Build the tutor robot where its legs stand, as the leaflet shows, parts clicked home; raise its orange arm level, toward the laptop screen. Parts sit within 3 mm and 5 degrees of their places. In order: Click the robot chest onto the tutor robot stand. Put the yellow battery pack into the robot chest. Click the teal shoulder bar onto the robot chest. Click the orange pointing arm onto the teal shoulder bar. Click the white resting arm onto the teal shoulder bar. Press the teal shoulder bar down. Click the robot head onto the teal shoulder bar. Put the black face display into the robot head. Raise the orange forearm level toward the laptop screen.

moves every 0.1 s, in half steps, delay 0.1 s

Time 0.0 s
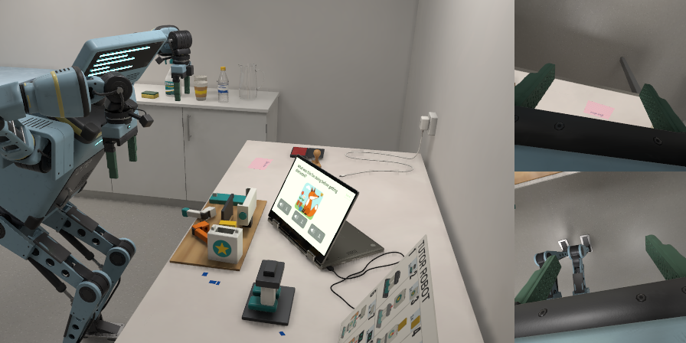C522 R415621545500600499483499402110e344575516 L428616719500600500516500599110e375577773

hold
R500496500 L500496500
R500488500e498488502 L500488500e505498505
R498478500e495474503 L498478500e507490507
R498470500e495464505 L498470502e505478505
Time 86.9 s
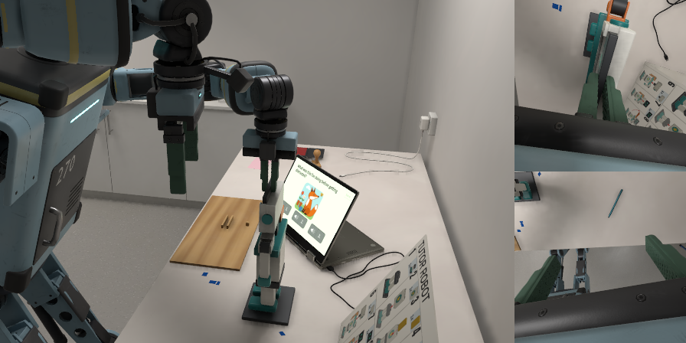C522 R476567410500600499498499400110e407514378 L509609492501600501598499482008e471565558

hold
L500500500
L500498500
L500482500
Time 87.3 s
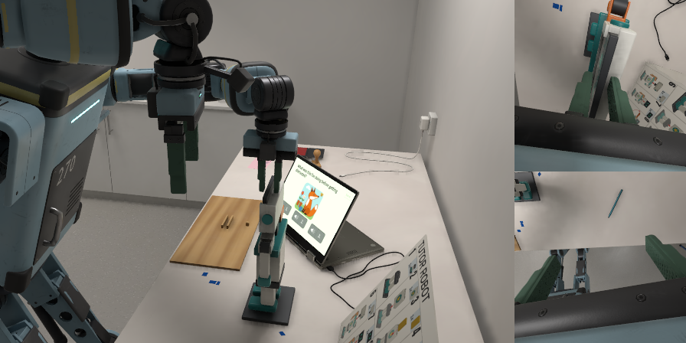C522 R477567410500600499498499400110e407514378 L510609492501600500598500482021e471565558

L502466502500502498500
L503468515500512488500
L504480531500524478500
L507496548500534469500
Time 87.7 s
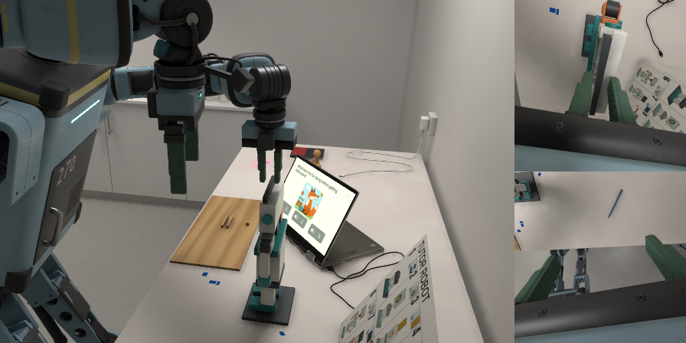C522 R477567410500600499498499400110e407514378 L510604495507600501597493475021e471562560

L509506559499540463500
L511508561503544462500
L509508561508544459500e479498592
L509508561510542457500
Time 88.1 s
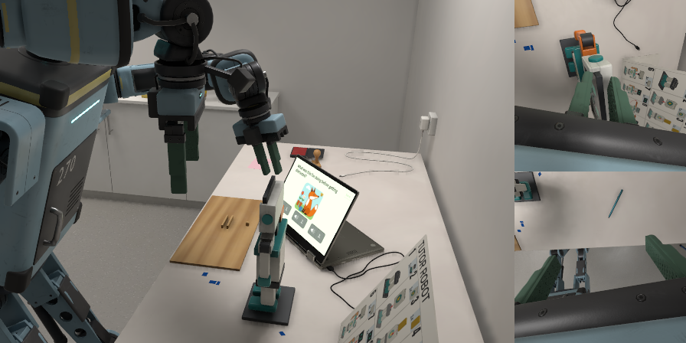C522 R477567410500600499498499400110e407514378 L512605509537593495576467444021e468563584

L509506561512542458512
L507508560516540458500
L507508558520536457514
L504512552523532455500
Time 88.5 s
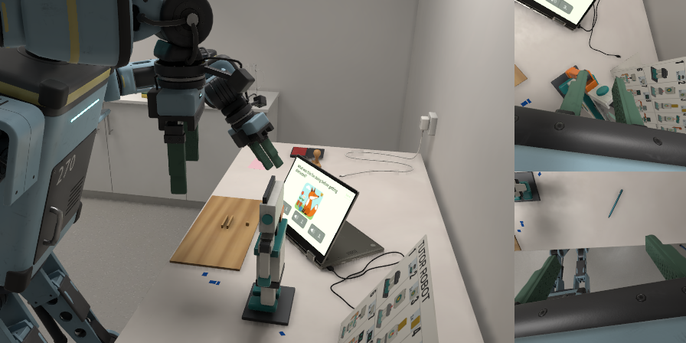C522 R477567410500600499498499400110e407514378 L514607522563577490542456421044e460564602

L500520541525532456500
L495530526527530456500
L491538515527528454500
L487546504529526453500
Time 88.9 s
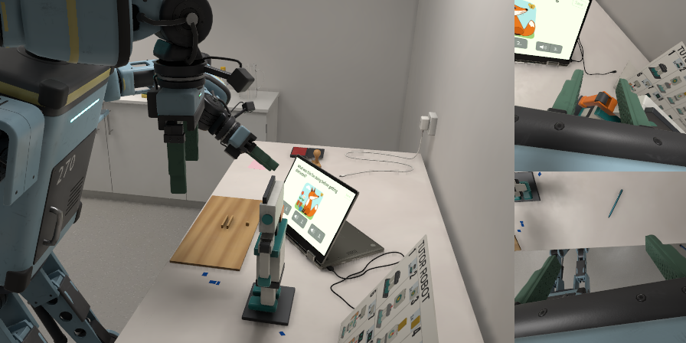C522 R477567410500600499498499400110e407514378 L513612528581558487512462408043e456568609

L482550497533522453500
L481556490535518454500e513552476
L481564482533514455500e517558463
L482574468525510464500e522568447
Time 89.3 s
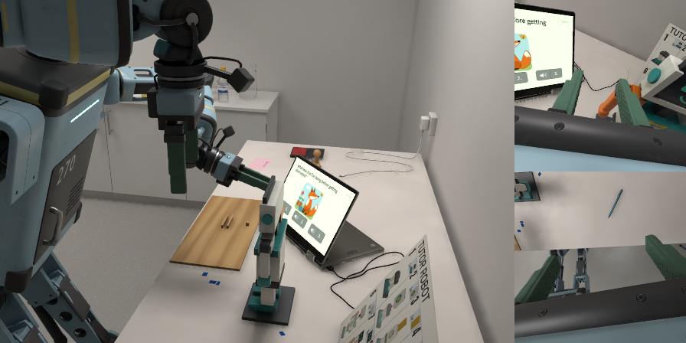C522 R477567410500600499498499400110e407514378 L509624527594531484488487402043e456579609

L486576457517508475500e520568437
L490572455509504487500e515560442
L495556460
L495542471
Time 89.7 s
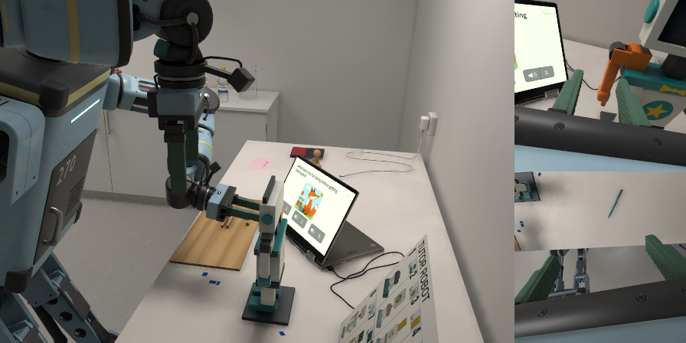C522 R477566410500600499498499400110e407514378 L507639518597518482482500402043e460593597

L497526481
L500512492
hold
hold
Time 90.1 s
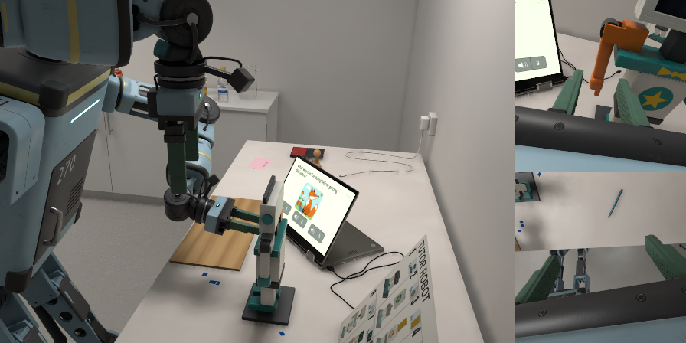C522 R477567410500600499498499400110e407514378 L507644515597518483482500402043e461598591

L515502497500502498497
L532504494498504498500
L542506494
L542508494
